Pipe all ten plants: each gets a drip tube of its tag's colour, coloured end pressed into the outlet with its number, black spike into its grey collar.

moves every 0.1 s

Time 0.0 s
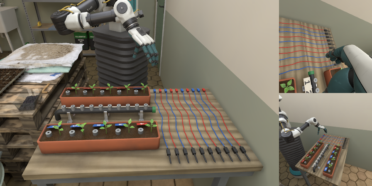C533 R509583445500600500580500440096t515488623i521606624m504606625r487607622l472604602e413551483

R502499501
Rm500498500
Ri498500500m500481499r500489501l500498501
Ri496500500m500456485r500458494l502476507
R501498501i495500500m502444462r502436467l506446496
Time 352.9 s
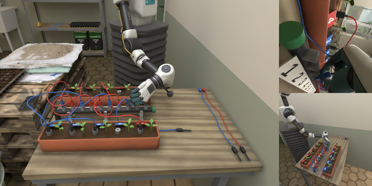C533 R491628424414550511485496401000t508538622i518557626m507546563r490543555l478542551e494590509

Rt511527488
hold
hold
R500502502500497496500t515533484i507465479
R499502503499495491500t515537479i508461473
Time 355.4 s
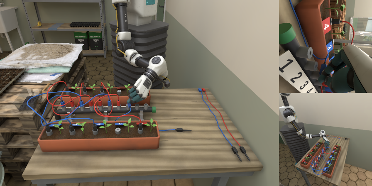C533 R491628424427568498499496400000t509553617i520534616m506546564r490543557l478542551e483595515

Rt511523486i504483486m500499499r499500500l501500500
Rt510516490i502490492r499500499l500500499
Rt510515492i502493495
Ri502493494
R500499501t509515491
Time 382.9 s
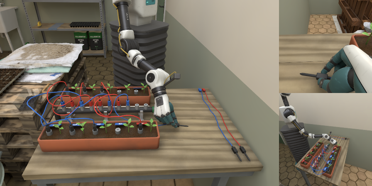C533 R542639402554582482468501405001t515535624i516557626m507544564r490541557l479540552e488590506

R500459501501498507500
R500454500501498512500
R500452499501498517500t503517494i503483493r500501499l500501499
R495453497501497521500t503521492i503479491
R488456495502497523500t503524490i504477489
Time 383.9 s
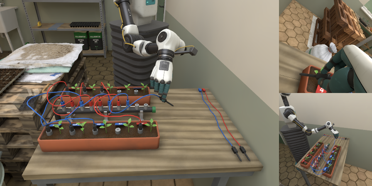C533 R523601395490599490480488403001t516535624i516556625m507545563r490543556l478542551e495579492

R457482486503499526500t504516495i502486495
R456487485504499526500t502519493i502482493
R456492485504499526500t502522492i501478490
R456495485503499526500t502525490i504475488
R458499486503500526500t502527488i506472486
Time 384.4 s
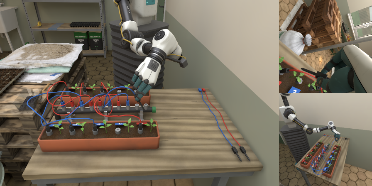C533 R498595387447585495488487402001t518536624i516557626m507545562r490543556l478542551e494573485

R463507489503499525500t502530486i506469484
R472518492503496524500t503532485i507468483
R482529496503494521500t502532485
R490536499504494517500t501529487i506471485
R496535502503495511500t500522491i504477490
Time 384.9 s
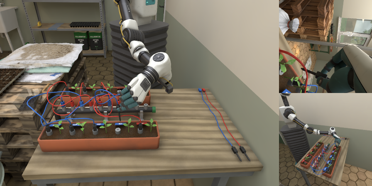C533 R484606382418558496499491400000t518536624i516557626m507545562r490543556l478542551e495571483

R499528502502496507500t499514495i503485494
R500517502501497503500
R500509502i502484494
R499503502
hold
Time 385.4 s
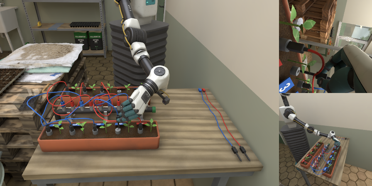C533 R483615382415552493504493400001t517535624i518558626m507545562r490543556l478542551e497569482

hold
hold
hold
hold
R500492502497498502500
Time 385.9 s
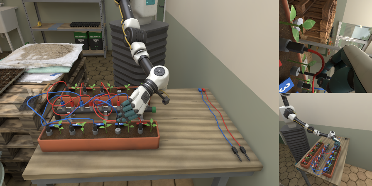C533 R483615382415552493504493400001t516535624i518558626m507545562r490543556l478542551e497569482

R499487502495496503500
R498487499495495503500
R498490495496494502500
R500499494498495502500t502515495i501483493m500500501
R500507497499496501500
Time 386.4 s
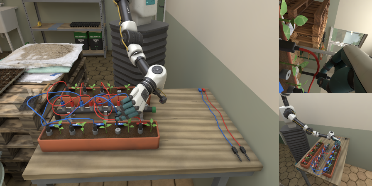C533 R483612379414548482513487402001t516535624i517558626m507545562r490543556l478542551e493573485

R501509503
R500506509
R500501511t500516495
R499499511
R500498508
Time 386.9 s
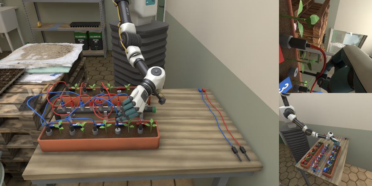C533 R483615383414548481514486402001t516535625i517557626m507545563r490543556l478542551e491577488

hold
hold
hold
R500500501502500499500
R499502501503500499500
R499503501502500499500
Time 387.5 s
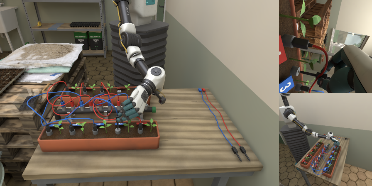C533 R483616383415549482514488402001t516535625i517557626m507545563r490543556l478542551e491577488

R500504501
hold
hold
R500497502500500500500
hold
hold
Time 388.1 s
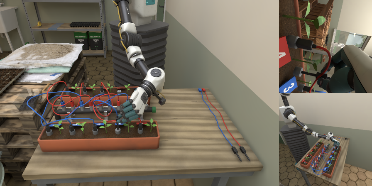C533 R483617383415550482514489402001t516535625i517557626m507545563r490543556l478542551e492576487

R499501502500499500500
R499505502500497500500
R500506502500496500500
R500506502500496500500
R500505502500496500500
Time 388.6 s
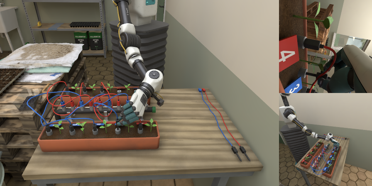C533 R483621383416550478519489402001t515535624i517557626m507545563r490543556l478542551e490578489

R499506503500496500500
R499507503500496500500t502519493i503480492
R500508503500497500500t503523491i504477490
Rt503526489i503474488
R501508503501499500500t503529487i503471485
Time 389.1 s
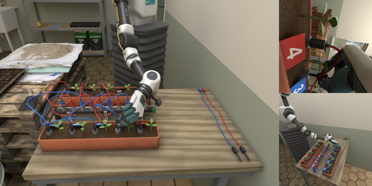C533 R483622383417550473524488404001t514535624i516557626m507545563r490543556l478542551e488579490

Rt505532485i507468483
Rt505533484i507467482
R500505501
Rt505534484
R500503500502500500500t505531486i506471485m500500501r500499501l500500501
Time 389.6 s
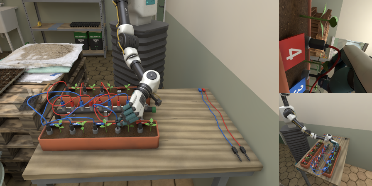C533 R483622383418550473524488404001t514534625i516555625m507545563r490543556l478542551e488580490

R500499500502500498500t503518493i503484493m500501503r500498503l501499503
R498497500504499493500t502503499i500501499m500497507r500497508l501498506
R497496499506497485500t501497500i499507500m500497508r500498505l501498507
R496495499509496479500i499508501m499499507
R495493499511495475500t501499500i499508501m499501504r500500502l500499503
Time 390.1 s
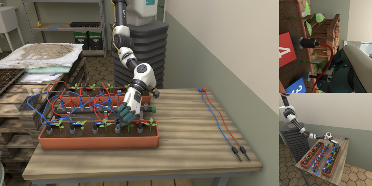C533 R482622383433571477525492404008t515530625i515562625m506543572r490540562l479540558e481581492

R495491500512494472500t501500499i499503500m500500502
R496490500512494471500t501501499m500500502r500500502
R496488500513494471500i500499500m500500501r500500502
R495487499513494472500t500502499r500500502
R495487499512494472500t500502500
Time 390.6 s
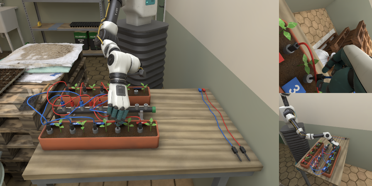C533 R481619383477597491533499406009t516529624i515563625m506543574r490540565l479539559e461575487

R496489500510496476500
R497490500508497481500t500503500
R499494500505498489500
Rt499500500
hold
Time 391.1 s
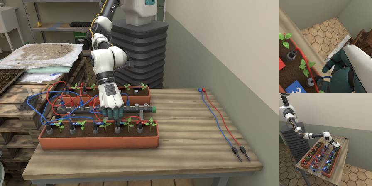C533 R481617382500600501537501407006t515532624i515563626m506543574r490540566l479539559e453567483

R500498502
hold
Rt500504500i500495500
R500498503500498500500
R500497503500496500500t500504500i501494500
R499497502499496500500t500504500
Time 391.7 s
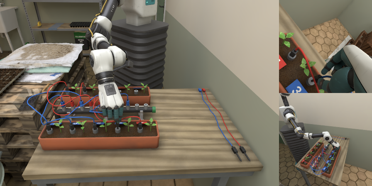C533 R481617383500600501540501408001t515535624i516558626m506543574r490540566l479539559e452567483

R500498501499497500500t501505499i501494498
R500499502500498500500t500501500i500499500
Rt501507498i501492498m500500499
R500500501t502519493i503482493m500500497r500500498l500501498
R501503501t504529486i506472485r500500497l501500497
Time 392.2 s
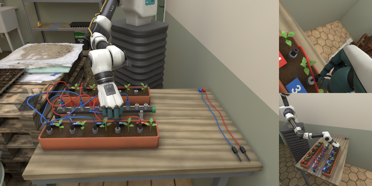C533 R480617383500600500543500410000t516537624i517553625m506544573r490540565l478539559e452566483

R501506502t502526488i504475487m500500497l501501497
R501510503t500518493i501483492m500500497r500500497l501501497
R500514503t500509497i501492497m500500497r500500497
R500516503t499505499i499496499m500500497l500500498
R500516503t498504499i497497499m500500497r500500497l500500498
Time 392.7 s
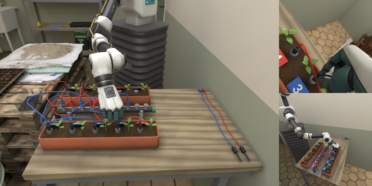C533 R480620383500600500543500410000t516538624i518553625m506544568r490540561l479540554e453567483

R500513503t499503499i499498499m500500497r500501498
R500510503m500500499r499502499l500501500
R499510503m500500502r499501501l500500502
Rt500505499i501496499m500500503r500500502
Rt501511497i502490497m500500502
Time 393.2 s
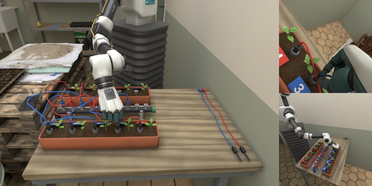C533 R480622383500600499543499410000t515537624i517553625m506544568r490541560l478540555e454568483

Rt502518494i503483493m500500499r500500499l500500499
Rt501520492i503481491m500500497r500501498l500501498
Rt501519493i502483492r500500498l500500498
R500509503t500511496i501491496m500500501r500500501l501499501
R501507503t498499499i497504499m500500506r500499505l501499504
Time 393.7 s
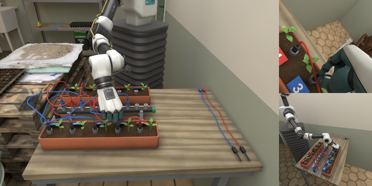C533 R480622383501600499543499410000t517538624i520552625m506544567r490541560l479540554e454568483

R501503503t498493500i495511500m500499507r500499504l500499503
R500498502t499491501i496512501m500500506
R500489501500500500500t499490501i497512501r500500502l500500502
R502479502t499494501i499504501m500501503
R504470504501498500500t500499500r500500502
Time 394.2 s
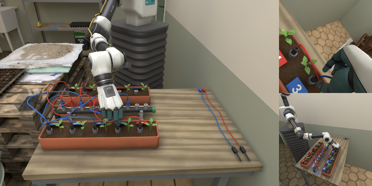C533 R480617383500600500543500410012t515528624i515565626m506544575r490540564l478540558e451567483

R508467507503496501500t500501500i500499500m499500500r500500502l500500501
R515470511506494500500t500502500m500500499l500500501
R523477517509493499500i500499500
R531486524512491498500
R537492529513489497500
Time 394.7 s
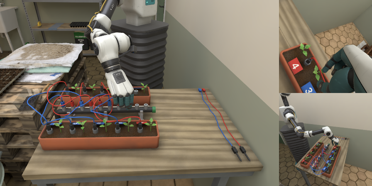C533 R491606392501599515554512417009t515530624i515564626m506544574r490540566l478540559e452564481

R541496533514488496500
R543497534513487495500
R543498534512487494500
R542499533511487494500
R542500534511487494500
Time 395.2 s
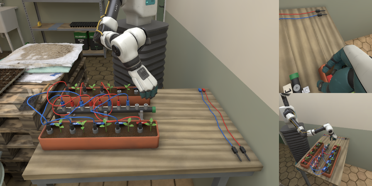C533 R513606409503593536573522435009t515530624i515564626m506544574r490540566l478540559e462567480

R542502534510487494500
R543504534510488494500
R542508534509488494500
R541512534508489494500
R540515533508490494500
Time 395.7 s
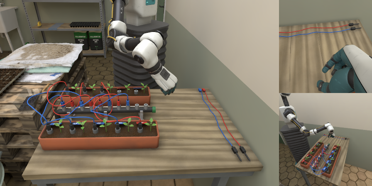C533 R534610427503586552587523456009t515530624i515564626m506544574r490540566l478540559e476573483

R540517533507491493500
R540517533506492493500
R539517533506493494500
R539517533506494494500
R540518533504494494500
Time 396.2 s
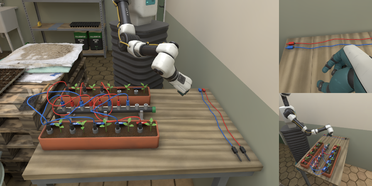C533 R555620444505578562594517471009t515530624i515564626m506544574r490540566l478540559e490578489

R540518533503494494500
R539517533503495494500
R539517533503496494500
R539518534502496495500
R539517533500497495500
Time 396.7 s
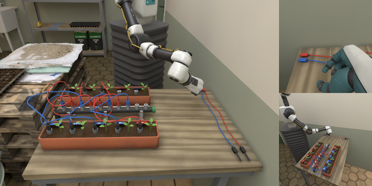C533 R575630461507575566598509480009t515530624i515564626m506544574r490540566l478540559e504581498

R538517533499498495500
R537516532499498495500
R533515530498498496500
R528512524498499497500
R519509517498500498500
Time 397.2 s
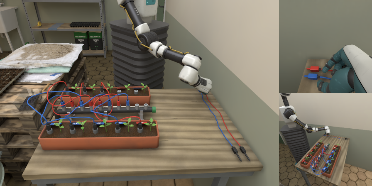C533 R592638475510575565599502483009t515530624i515564626m506544574r490540566l478540559e515581506

R511505510
R504502505499500499500
hold
hold
R500501504
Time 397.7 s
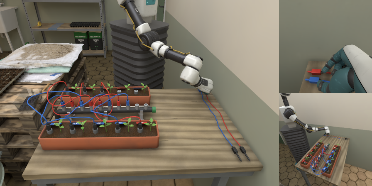C533 R594640477511576564599500483009t515530624i515564626m506544574r490540566l478540559e517581507

R500505507
R501509510499499500500
R501510511
R501510511
R500509510
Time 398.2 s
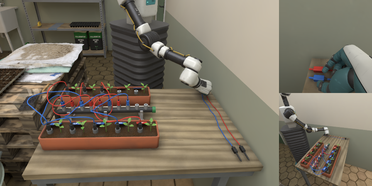C533 R595644481511576564599500484009t515530624i515563626m506544574r490540566l478540559e517582510

R500508509
R501504505
R501500502
R500500502
hold
hold
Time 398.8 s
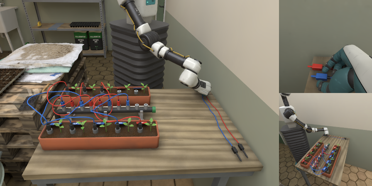C533 R595646483510576564599500484009t516530624i515563626m506544574r490540566l478540559e518582510

Rt500505500i501494500
hold
Ri501493500
Rt499505500i501493500
Rt499507498i501492498
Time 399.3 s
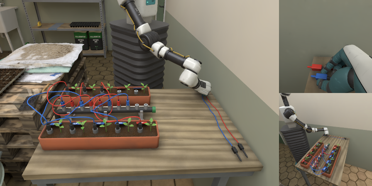C533 R595646483511576564599500484003t516533625i516558627m506544574r490540566l478540559e518582510

Rt501519493i503481491m500500497r500500497l501500498
Rt503531486i506471484
Rt503534484i507470483m500500497r500500497l501500497
Ri506469483m500500497r500500497
Rm500500497r500500497l500500498
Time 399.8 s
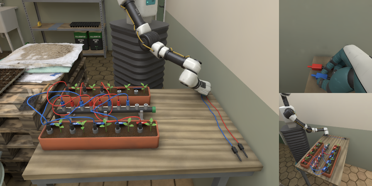C533 R595647483510576564599500484000t517535624i516556625m506544570r490540562l479540556e518582510

R500498502m500500497r500500497l500500498
R500497502t502530486i506472485m500500497r500500497l500501498
R500493501t501522492i504479491m500500497l500501498
R500487501499500500500t500515495i502485494m500500497r500501497l500501498
R500478501499500501500i503485494m500500497l500501498
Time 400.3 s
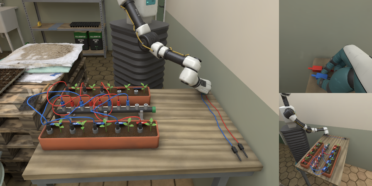C533 R595644483510577563599500484001t516534624i516557626m507544566r491541558l479541553e517583512

R499468501499501502500m500500497l500501498
R498459500499502504500t500518494i503483493m500501498r499501499
R497451499499503505500t501521492i503480491
R495447497498505506500t502524490i504477489m500501499r499501499
R491446495496507506500t503527488i504474487r500501499
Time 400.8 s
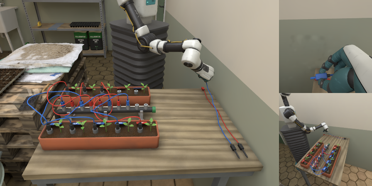C533 R593621481508580560597507477001t513535624i520556626m507545563r490542556l478542551e515587517

R485447492494509506500t506530487i501471485r500502499
R480448488492511506500t508533485i505469483
R475450486490512506500t508533484
R471453486488513505500
R467455488487513504500
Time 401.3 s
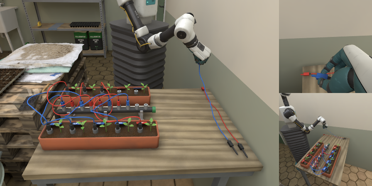C533 R581596474512589543589510455001t515535624i516556625m507545562r490543556l478542551e514588521

R465457490486514502500
R463459491485514500500
R461462490484515499500
R461470487484515502500
R461481482485516507500
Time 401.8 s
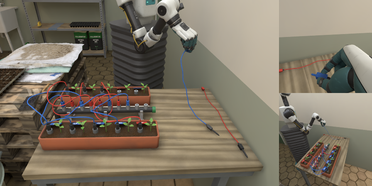C533 R561579466519597514573495432001t517535624i516556625m507545562r490543556l478542551e511590524

R464493477487517512500
R465502473489518518500
R467508470491517522500
R467510468493516524500
R466510466494517524500t502532485
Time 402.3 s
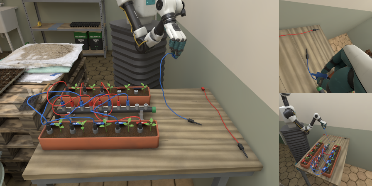C533 R542581450487599496549503413001t518535624i516556625m507545562r490543556l478542551e512589521

R465509466495517524500
R465509465496517524500
R464509464495516524500
R464512464494516523500
R464515466494516521500
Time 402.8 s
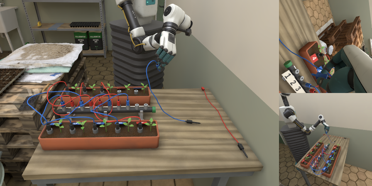C533 R522587432449586498518509402001t517535624i516556625m507545562r490543556l478542551e507587510

R465521470494515519500
R466528476493514518500
R470537485493513516500
R474543493493512514500
R481545500493510512500
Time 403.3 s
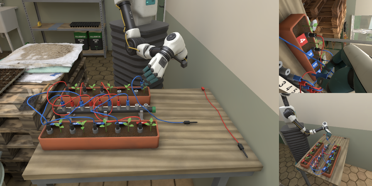C533 R505604423427568505492499400001t517535624i516556625m507545562r490543556l478542551e499588507

R487544503494507509500t501525489i505475488
R492539504496505506500t499517494i503482493m500500499r500500499l500501499
R495529503497503504500t499515495i503485494
R498519503
R499510502m500500501l500499500
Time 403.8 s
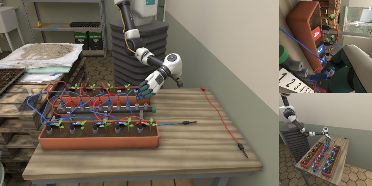C533 R502620424422562506486493401002t515534624i517557626m507545562r490543555l478543550e498590510

R500503501
hold
hold
Rt503516494r500500501
hold
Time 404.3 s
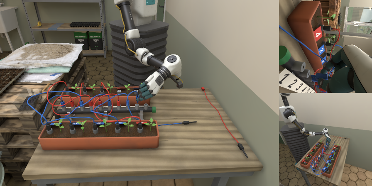C533 R502621424422562506486493401002t515534624i517557626m507545563r490543555l478542550e498590510

R500499501497500500500
R499502501493500500500
R499505501492500501500
R499506501
R500504501
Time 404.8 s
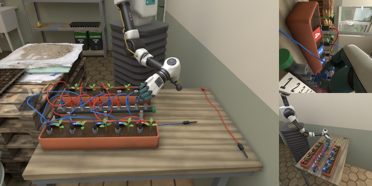C533 R502624423421562501486484402002t516534624i517557626m507545563r490543556l478542550e497591512

hold
hold
Rt503519493i502481492
Rt504522492i503478491
R499500502500499500500
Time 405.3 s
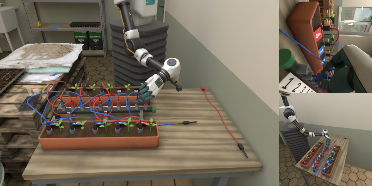C533 R502624423421562501486484402001t515535624i516557626m507545563r490543556l478542550e497591512

R498503502500495500500t504516495i503485494r500500499
R498505503500493500500t504519493i503482492
R498507504500492500500t505522491i504478490
R498507504500492500500t506525490i505475489
R498508504500491500500t506528488i505472486
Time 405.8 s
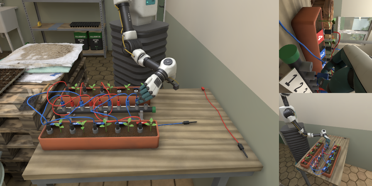C533 R501625424422562491499484401001t515536624i516557626m507545563r490543555l478542550e493594516

R499506504501493500500t506530487i506469484
Rt507531485i507467482
hold
hold
R498505502i507468483
